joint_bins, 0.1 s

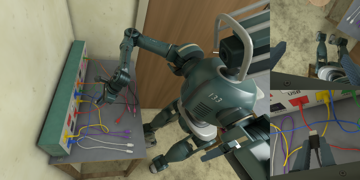R joints 93 46 -99 113 60 -81 87, 510 -197 132, 47 -14 -87, -26 -96 1, 19. L joints 158 52 -118 98 -47 112 -135, 339 280 444, 0 0 -100, 0 -100 0, 110. Torso joints 414. Base. Camera 560 215 740, -33 -56 -76, -93 34 15

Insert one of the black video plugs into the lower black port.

126 113 130 105 130 131 119 0 128 128 128 128 128 128 128 255 128 128 128 128
